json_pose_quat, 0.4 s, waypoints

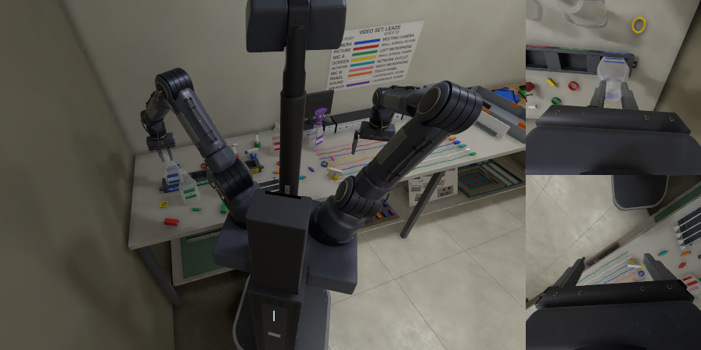R 332 -251 319, 0 0 -100, 0 100 0, 110. L 283 614 184, 1 1 -100, -50 87 0, 26. Base. Camera -536 -69 970, 70 20 -69, 24 -97 -3
{"right": {"position": [0.332, -0.251, 0.319], "rotation": [0.000, 0.000, 1.000, -0.001], "gripper": 0.110}, "left": {"position": [0.283, 0.614, 0.184], "rotation": [0.007, -0.258, 0.966, 0.004], "gripper": 0.026}, "base": [0.000, 0.000, 0.000]}

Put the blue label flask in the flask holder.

{"right": {"rotation": [0.000, 0.000, 1.000, 0.000]}, "left": {"gripper": 0.042}}
